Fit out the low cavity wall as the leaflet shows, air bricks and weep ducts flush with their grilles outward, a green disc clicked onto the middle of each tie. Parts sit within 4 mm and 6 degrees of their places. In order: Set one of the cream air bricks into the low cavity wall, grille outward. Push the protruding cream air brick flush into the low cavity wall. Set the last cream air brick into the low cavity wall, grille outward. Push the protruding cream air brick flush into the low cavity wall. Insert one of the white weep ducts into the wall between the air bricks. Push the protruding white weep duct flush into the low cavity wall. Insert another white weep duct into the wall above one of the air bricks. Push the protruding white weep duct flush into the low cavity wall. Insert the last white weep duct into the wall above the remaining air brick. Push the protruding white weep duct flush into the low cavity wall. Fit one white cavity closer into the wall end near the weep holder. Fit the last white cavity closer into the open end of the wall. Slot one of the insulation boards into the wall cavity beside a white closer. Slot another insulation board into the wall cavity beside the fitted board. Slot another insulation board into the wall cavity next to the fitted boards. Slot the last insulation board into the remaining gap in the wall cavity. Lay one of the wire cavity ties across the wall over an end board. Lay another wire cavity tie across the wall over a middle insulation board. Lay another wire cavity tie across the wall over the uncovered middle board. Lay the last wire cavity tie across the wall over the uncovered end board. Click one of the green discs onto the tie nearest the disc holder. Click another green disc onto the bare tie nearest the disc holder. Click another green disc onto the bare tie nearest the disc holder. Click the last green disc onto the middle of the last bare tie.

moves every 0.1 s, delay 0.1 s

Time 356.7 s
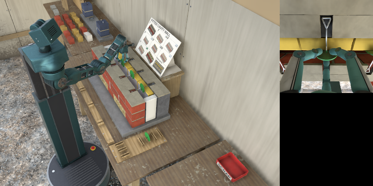C542 R472794670499600500497500400027t500476652i519511652m483510650e434760603

Rt500502501i499499501m491505505
Rm499500503
Rt500501500m508496499
Ri500500499m508495498
hold
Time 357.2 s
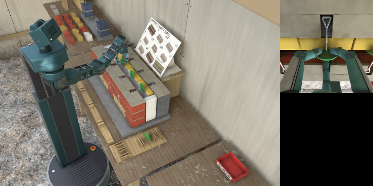C542 R472795670499600500497500400031t500477653i518511653m476514655e434761603

hold
R500484500t500501500m502499499
R501469498
R507462490
R514467478500500499500
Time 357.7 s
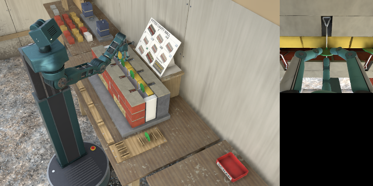C542 R472787669499600500497500400027t500478653i518511652m481511653e436756604

R523475466501501499500
R529483458503502498500
R532490454504503497500
R531492453504504497500
R529494452505504496500
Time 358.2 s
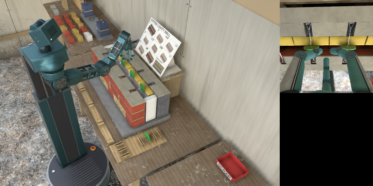C542 R486776650504600505493505400026t500478653i518511652m481511653e445761593

R528495452506505495500
R528497452506505495500
R528497451506505495500
R527499450507505495500
R526500450507505495500
